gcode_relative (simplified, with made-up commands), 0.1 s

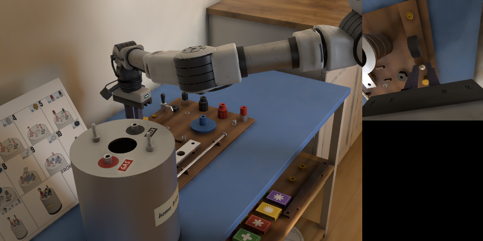R 856 -52 54, -1 0 -100, 98 -21 -1, 22. Base. Camera 215 1001 776, 36 -78 -51, -92 -39 -5

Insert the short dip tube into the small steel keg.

G91 G1 X0.0 Y0.0 Z0.0 A0.0 B0.0 C0.0 S0.1
